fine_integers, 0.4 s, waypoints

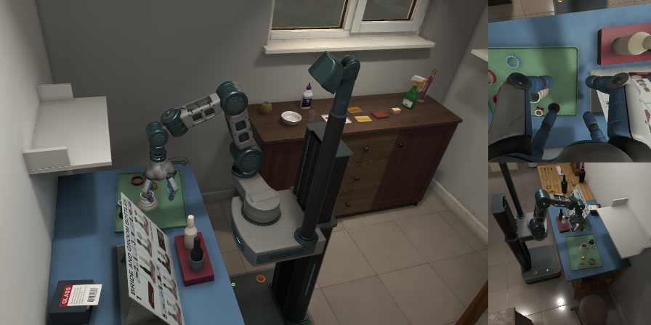R 427 -145 181, -1 1 -100, 77 63 0, 83, tips 0 -51 157, 51 0 157, 0 51 157, -51 0 157. Base. Camera 543 1027 1211, -28 -75 -60, -95 29 8
42671,-14521,18091,-13373,-28289,-102,8347,0,-5130,15715,5125,0,15727,0,5116,15728,-5110,0,15737,0,0,0

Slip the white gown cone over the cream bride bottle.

47182,-27834,9756,-16421,-26821,-1,8396,0,-5151,15718,5162,0,15731,0,5152,15732,-5147,0,15741,-1,0,2
